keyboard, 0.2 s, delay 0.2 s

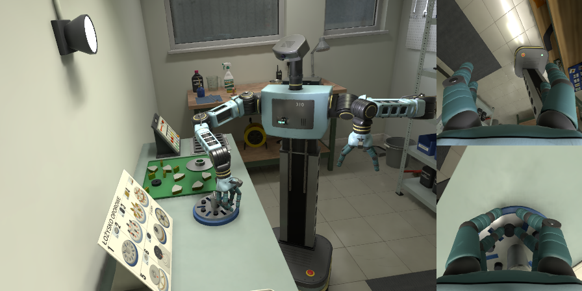R -6 730 1058, 14 98 -14, -68 0 -73, 20, tips 19 -18 131, 19 18 131, -19 15 130, -19 -15 130. L 498 575 1058, 0 100 0, -91 0 42, 112, tips 19 66 131, 19 -66 131, -19 -66 131, -19 66 131. Base. Camera 783, -3 40 92, 100 8 0

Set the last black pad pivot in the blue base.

R> x1 middle 0 2 1 ring 0 -2 1
